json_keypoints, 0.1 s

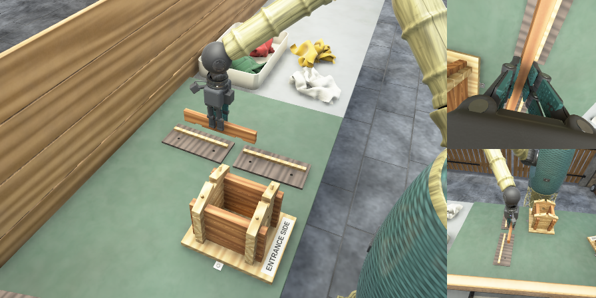R 746 -169 173, 1 -1 -100, 16 -99 1, 15. Base. Camera 231 499 880, 42 -57 -70, -81 -59 -1
{"arm": {"points": [745.4, -167.7, 293.1, 743.5, -151.0, 172.9, 749.2, -186.0, 173.2]}, "base": [0.0, 0.0, 0.000]}

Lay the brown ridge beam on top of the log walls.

{"arm": {"points": [710.2, -132.8, 316.8, 708.7, -122.9, 196.8, 712.1, -142.6, 196.8]}, "base": [0.2, 0.0, 0.000]}
